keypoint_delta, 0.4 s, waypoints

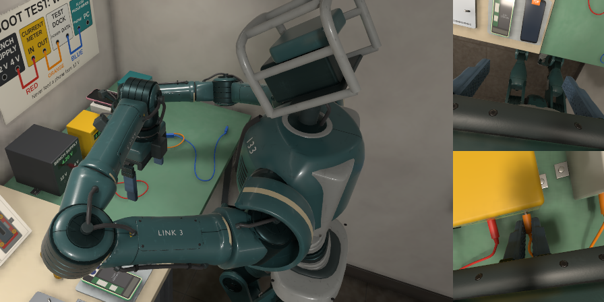R -317 918 1097, -36 92 15, 35 -1 94, 11. L -123 648 646, 0 100 0, 33 0 94, 110. Base. Camera 970, 5 65 75, 100 -8 0

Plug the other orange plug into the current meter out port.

R492501503501498511494499490 L499501501499499499499499499 B500500500
